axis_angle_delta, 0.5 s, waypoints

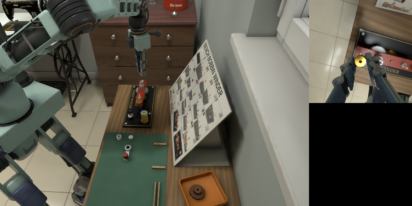R 282 472 916, 0 -1 -100, 81 -59 0, 24. Base. Camera 766 -279 1512, -37 65 -67, 89 46 -4

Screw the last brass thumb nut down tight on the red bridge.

position: 0.0 0.1 -2.6; rotation: 0.91 -0.26 0.32 0.6; gripper: 0.0
base: -0.1 0.0 0.0
